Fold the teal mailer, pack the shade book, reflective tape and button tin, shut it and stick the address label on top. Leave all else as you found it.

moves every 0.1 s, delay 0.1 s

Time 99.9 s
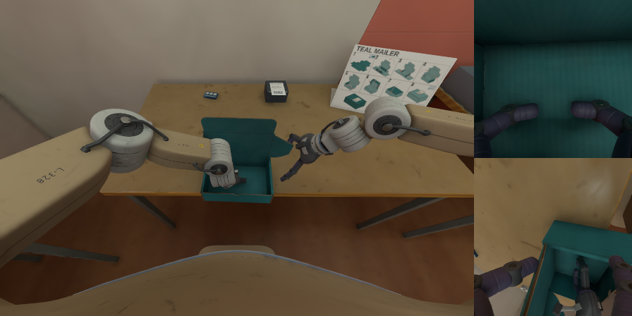C555 R538627337457584533491532406087t500476631i500579644e613554287 L489661332503593538600499495034t500527626i500477625e443562301 E500555

R473493493512498499500
R471492501515497495500
R471493507518496491500
R473494513520497488500
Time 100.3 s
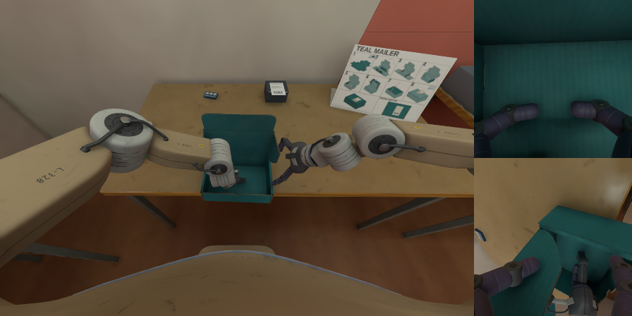C555 R529626334459579546495549413086t500477630i500579644e610558288 L489661332503593538600499495034t500527626i500477625e443562301 E500555

R475496517520497487500
R479498519517498488500
R482500521515499489500e473504513
R486501523513499490500
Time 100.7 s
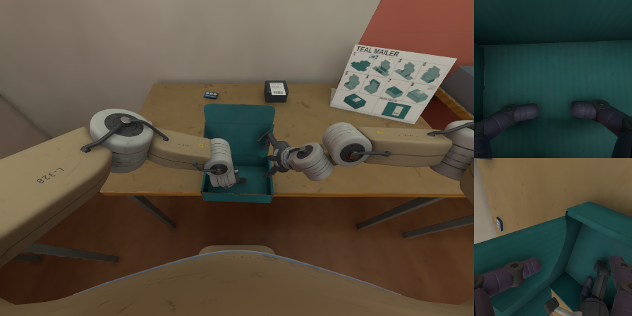C555 R520624341469571564508569428084t500479629i500579644e599562295 L489661332503592538600498495034t500527626i500477625e444562301 E500555

R489502523511499492500
R492502522507500495500
R495502519504500497500
R498501512
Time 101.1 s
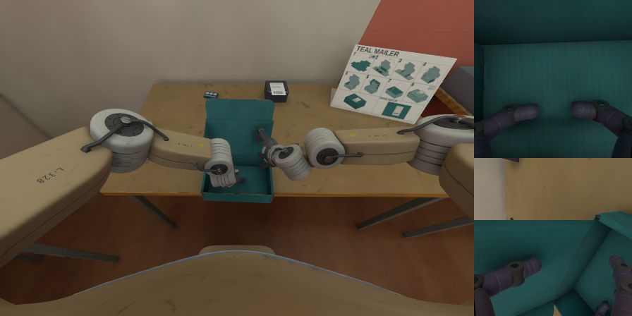C555 R516625350476564573517577439083t500479629i500579644e590562299 L489661332503592538600498495034t500527626i500477625e444562301 E500555

hold
hold
hold
hold
R499499498499500501500
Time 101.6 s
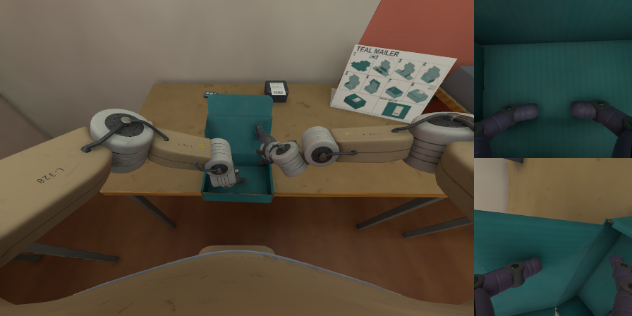C555 R516626353476563574518578440083t500480628i500579644e589561299 L489661332503592538600498495034t500527626i500477625e444562301 E500555

R504497489495500504500
R510495478490501507500
R515494470487501509500
R517493469485502511500
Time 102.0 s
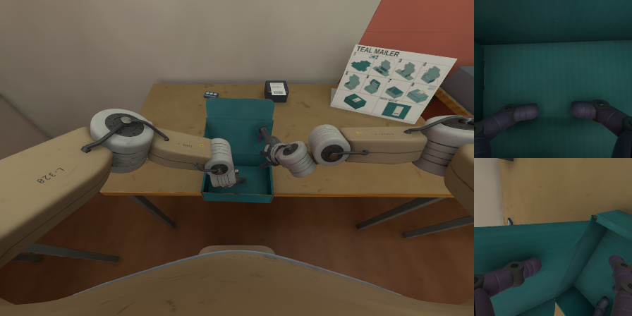C555 R519625347472567569512574433084t500479629i500579644e594561297 L489661332503593538600498495034t500527626i500477625e444562301 E500555

R521491472483502512500
R527490477481502512500
R530489484481502511500
R529489489483502510500
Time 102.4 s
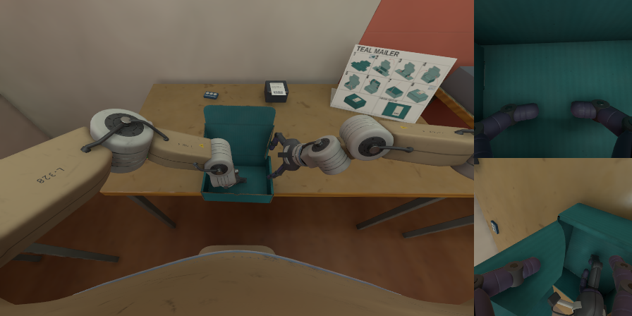C555 R526622337463575555501560420085t500478630i500579644e607559291 L489661332503592538600498495034t500527626i500477625e444562301 E500555

R518492494489501507500
R507496497
hold
hold
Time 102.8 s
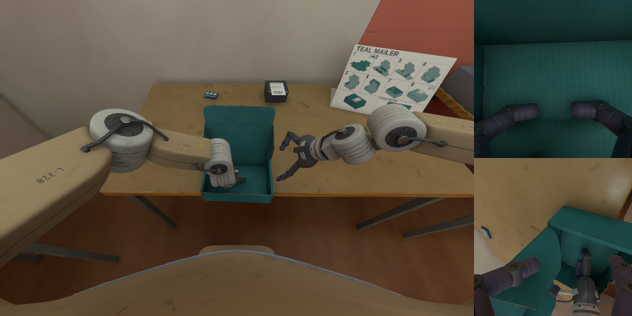C555 R534619334456578544494546412085t500478630i500579644e615554285 L489661332503592538600498495034t500527626i500477625e443562301 E500555

hold
hold
R500499500
hold
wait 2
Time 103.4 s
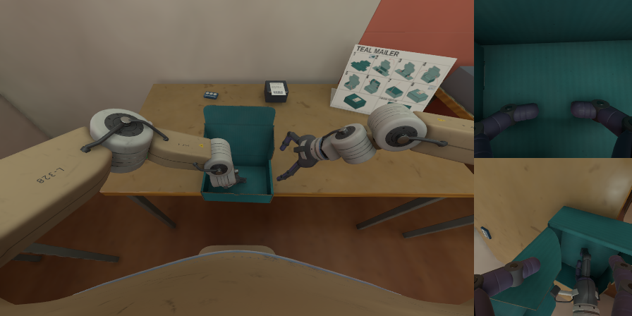C555 R534619334456578544494546411085t500478630i500579644e615554285 L489661332503593538600499495034t500527626i500477625e444562301 E500555

R501482506496501501500
R503463512492502503500e499472508
R504451517489502504500
R504449519490502504500
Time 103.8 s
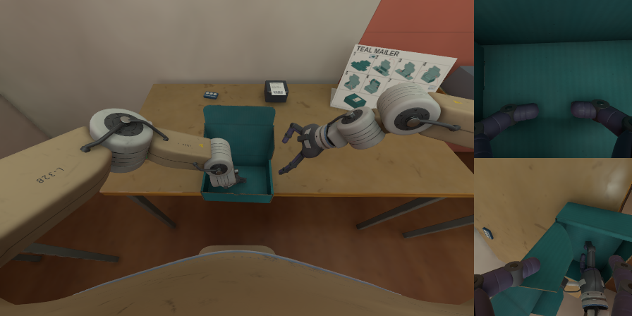C555 R535610338455580539491540409085t500478630i500579644e615549287 L489660332503592538600498495034t500527626i500477625e444562301 E500555

R498453524496499502500
R490461527504496500500
R479472524512494501500
R471484517518493503500
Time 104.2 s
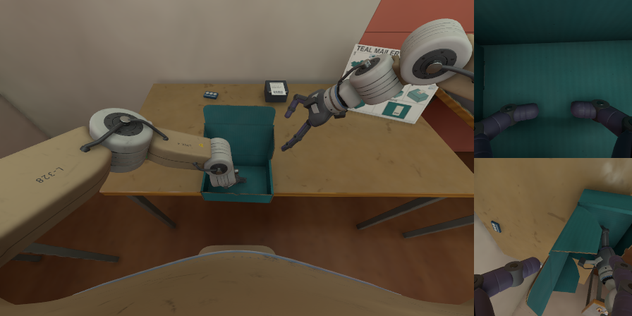C555 R534593348451579537492538408085t500478630i500579644e612538291 L489660332503593538600498495034t500527626i500477625e444562301 E500555

R464494511523493505500
R462500506526494506500
R467503501529495506500
R477503497531496505500e508539486
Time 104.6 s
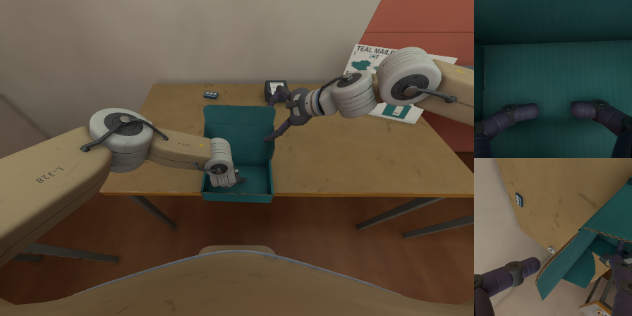C555 R521590353444564552498561421085t500478630i500579644e609544292 L489660332503592538600499495034t500527626i500477625e444562301 E500555

R485503496533496503500
R489503495534497502500
R491504491534498501500
R494505487534499501500
